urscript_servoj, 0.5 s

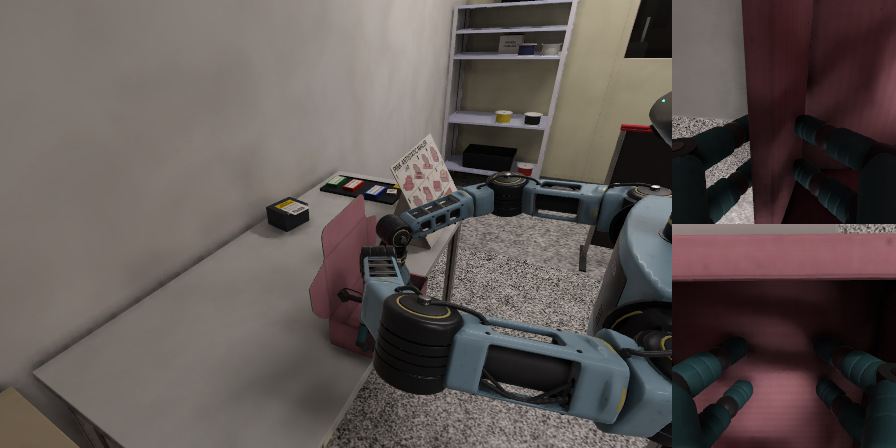R joints 85 13 -96 69 -92 82 50, 532 -36 837, 0 0 -100, -99 -11 0, 45, tips 19 -33 130, 19 29 130, -19 33 130, -19 -32 130. L joints 102 30 -114 93 -80 72 -24, 492 119 857, 1 0 -100, 12 -99 0, 18, tips 19 14 126, 19 -21 129, -19 -21 128, -19 13 127. Torso joints 638. Base. Camera 201 662 1501, 51 -72 -48, -83 -56 -5
servoj([1.4889, 0.2285, -1.6774, 1.2009, -1.5971, 1.4239, 0.8680]) # right
rq_move(152) # right
set_thumb([0.019, -0.033, 0.130]) # right
set_index([0.019, 0.029, 0.130]) # right
set_middle([-0.019, 0.033, 0.130]) # right
set_ring([-0.019, -0.032, 0.130]) # right
servoj([1.7787, 0.5276, -1.9902, 1.6171, -1.4020, 1.2507, -0.4203]) # left
rq_move(213) # left
set_thumb([0.019, 0.014, 0.126]) # left
set_index([0.019, -0.021, 0.129]) # left
set_middle([-0.019, -0.021, 0.128]) # left
set_ring([-0.019, 0.013, 0.127]) # left
set_torso([0.638])
set_base([0.000, 0.000, 0.0000])

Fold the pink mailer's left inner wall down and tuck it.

servoj([1.4728, 0.2211, -1.6863, 1.1868, -1.6045, 1.4075, 0.8639]) # right
rq_move(142) # right
set_thumb([0.019, -0.034, 0.132]) # right
set_index([0.019, 0.033, 0.131]) # right
set_middle([-0.019, 0.032, 0.131]) # right
set_ring([-0.019, -0.034, 0.131]) # right
servoj([1.7665, 0.5387, -1.9974, 1.6157, -1.4100, 1.2377, -0.4349]) # left
rq_move(250) # left
set_thumb([0.019, 0.008, 0.125]) # left
set_index([0.019, 0.003, 0.120]) # left
set_middle([-0.019, 0.002, 0.119]) # left
set_ring([-0.019, -0.006, 0.118]) # left
set_torso([0.636])
set_base([0.000, 0.000, -0.0001])
